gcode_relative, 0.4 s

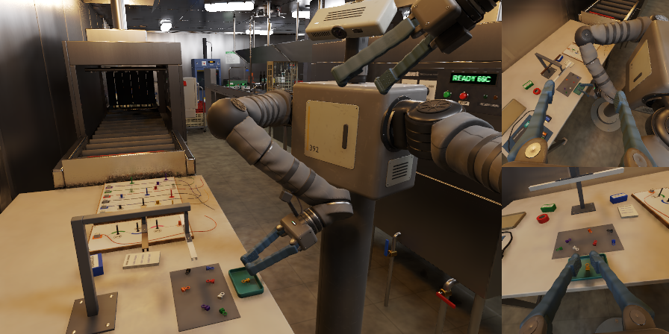R 382 33 52, 85 -23 -47, -26 -96 0, 19. L 286 235 476, 20 -75 -64, -98 -14 -14, 124. Camera 771 606 501, -54 -79 -29, -82 57 -1

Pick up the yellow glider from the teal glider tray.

T1 G91 G1 X1.9 Y-1.1 Z-24.6 A0.0 B0.0 C-1.0 S14.9
